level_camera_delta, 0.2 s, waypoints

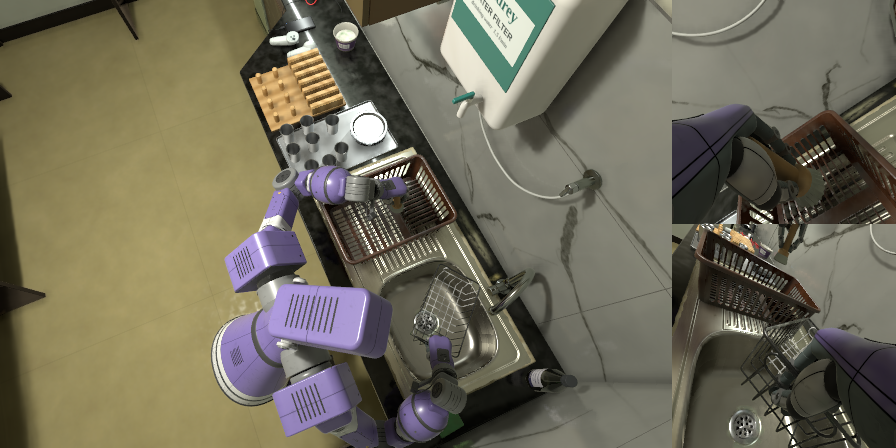R 258 1305 87, -2 99 16, 14 -15 98, 0, tips 20 48 122, 25 54 127, 5 40 120, -10 44 55. L 168 1209 535, 16 99 7, -90 17 -39, 13, tips 14 -33 124, 24 -62 126, 6 -60 125, -10 -43 56. Base. Camera 2293, -2 94 35, 100 2 0

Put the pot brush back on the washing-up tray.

R500506487503506496500t499526486i493476489m500499499r500499500 L471506544499498501487t502482494i498512496m500506497r500500500 B500500500
